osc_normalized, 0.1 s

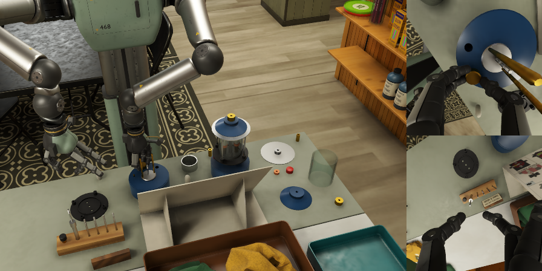R 563 -239 310, 0 -1 -100, 35 94 -1, 32, tips 0 -26 145, 23 103 129, 0 24 146, -23 103 129. L 348 -21 83, 0 -1 -100, 89 -46 1, 24, tips 0 19 144, 23 -15 145, 0 -22 147, -23 -98 133. Base. Camera 1524 -75 1146, -75 19 -63, 26 96 -2

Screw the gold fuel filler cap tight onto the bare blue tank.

[0.000, 0.000, 0.000, 0.000, 0.000, 0.000, 0.50, 0.000, 0.000, 0.000, 0.000, 0.000, 0.000, 0.000, 0.000, 0.000, 0.000, 0.000, 0.000, -0.005, 0.005, -0.001, 0.001, 0.000, -0.336, 0.86, 0.000, 0.000, 0.000, 0.000, 0.000, 0.000, 0.000, 0.007, -0.001, 0.000, 0.007, 0.006, 0.000, 0.000, 0.000]
